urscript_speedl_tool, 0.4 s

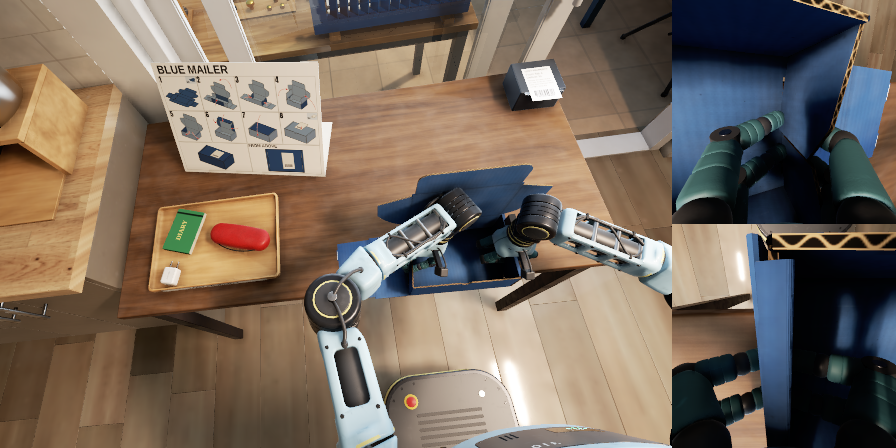R 314 852 272, 0 100 0, -100 0 -8, 5, tips 19 -13 106, 19 8 101, -19 8 101, -19 -12 105. L 95 841 259, -35 92 -17, -93 -36 -8, 0, tips 19 8 130, 19 -7 130, -19 -4 128, -19 11 132. Base. Camera 859, -9 91 40, 100 10 0

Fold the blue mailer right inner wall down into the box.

speedl(in_tool([-0.001, -0.010, -0.004, 0.00, 0.00, 0.00]), a=5) # right
rq_move(255) # right
set_thumb([0.000, 0.004, -0.001]) # right
set_index([0.000, -0.003, 0.002]) # right
set_middle([0.000, -0.006, 0.001]) # right
set_ring([0.000, 0.003, 0.001]) # right
speedl(in_tool([0.002, 0.001, -0.001, 0.00, 0.00, 0.00]), a=5) # left
rq_move(255) # left
set_thumb([0.000, 0.000, 0.000]) # left
set_index([0.000, 0.000, 0.000]) # left
set_middle([0.000, 0.000, 0.000]) # left
set_ring([0.000, 0.000, 0.000]) # left
set_base([0.000, 0.000, 0.000])
